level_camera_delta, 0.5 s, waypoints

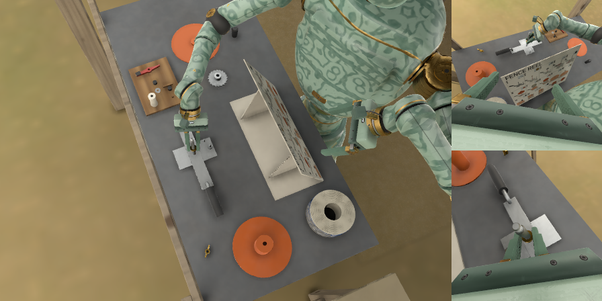R -89 1207 477, 4 78 -62, -100 -1 -7, 22. L 290 873 392, -62 77 16, 25 0 97, 110. Base. Camera 1276, 2 93 36, 100 -2 0

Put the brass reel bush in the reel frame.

R500547499500500500478 L500500500 B500500500
